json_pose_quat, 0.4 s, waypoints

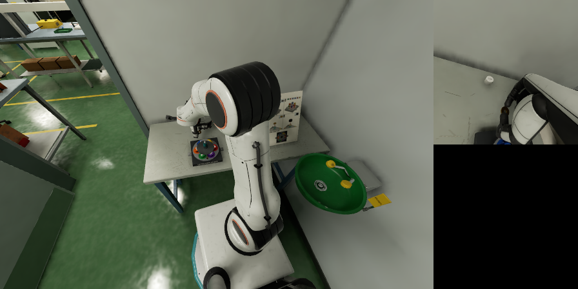R 628 66 46, 1 0 -100, 83 -56 1, 8, tips 25 45 155, 25 85 156, 9 64 90, -14 61 80, -31 59 72. Base. Head -16 52. Camera 13 136 717, 58 -17 -79, -28 -96 0
{"arm": {"position": [0.628, 0.066, 0.046], "rotation": [0.001, 0.883, 0.468, 0.006], "gripper": 0.008, "thumb": [0.025, 0.045, 0.155], "index": [0.025, 0.085, 0.156], "middle": [0.009, 0.064, 0.090], "ring": [-0.014, 0.061, 0.080], "little": [-0.031, 0.059, 0.072]}, "base": [0.000, 0.000, 0.000], "head": [-0.287, 0.915]}

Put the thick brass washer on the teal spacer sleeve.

{"arm": {"position": [0.551, 0.060, 0.090], "rotation": [-0.001, 0.933, 0.360, -0.001], "gripper": 0.000, "thumb": [0.025, 0.054, 0.152], "index": [0.027, 0.077, 0.153], "middle": [0.009, 0.064, 0.089], "ring": [-0.014, 0.062, 0.079], "little": [-0.030, 0.059, 0.072]}, "base": [0.000, 0.000, 0.001]}
